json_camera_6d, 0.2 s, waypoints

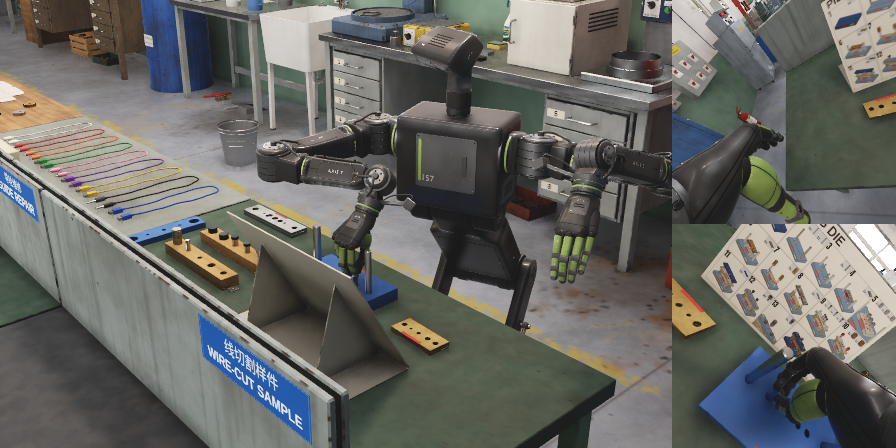R 45 110 1886, -1 90 43, -67 32 -68, 3, tips 15 36 124, 24 54 125, 6 54 125, -10 43 56, -22 42 51. L 458 78 1591, 3 91 41, 48 -37 79, 96, tips 15 12 123, 21 -106 124, 4 -106 125, -13 -107 122, -28 -104 102. Base. Camera 939, -3 -91 -41
{"right": {"position": [0.045, 0.110, 1.886], "rotation": [0.746, 0.289, -0.600, -0.666, 0.316, -0.676], "gripper": 0.003, "thumb": [0.015, 0.036, 0.124], "index": [0.024, 0.054, 0.125], "middle": [0.006, 0.054, 0.125], "ring": [-0.010, 0.043, 0.056], "little": [-0.022, 0.042, 0.051]}, "left": {"position": [0.458, 0.078, 1.591], "rotation": [-0.874, -0.176, 0.452, 0.485, -0.368, 0.793], "gripper": 0.096, "thumb": [0.015, 0.012, 0.123], "index": [0.021, -0.106, 0.124], "middle": [0.004, -0.106, 0.125], "ring": [-0.013, -0.107, 0.122], "little": [-0.028, -0.104, 0.102]}, "base": [0.000, 0.000, 0.000]}

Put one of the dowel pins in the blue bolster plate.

{"right": {"position": [0.045, 0.115, 1.888], "rotation": [0.746, 0.289, -0.600, -0.666, 0.314, -0.676], "gripper": 0.000, "thumb": [0.016, 0.047, 0.121], "index": [0.022, 0.048, 0.123], "middle": [0.006, 0.049, 0.123], "ring": [-0.010, 0.043, 0.056], "little": [-0.021, 0.041, 0.052]}, "left": {"position": [0.459, 0.078, 1.591], "rotation": [-0.874, -0.175, 0.453, 0.484, -0.368, 0.794], "gripper": 0.096, "thumb": [0.015, 0.012, 0.123], "index": [0.021, -0.106, 0.124], "middle": [0.004, -0.106, 0.125], "ring": [-0.013, -0.107, 0.122], "little": [-0.028, -0.104, 0.102]}, "base": [0.000, 0.000, 0.000]}
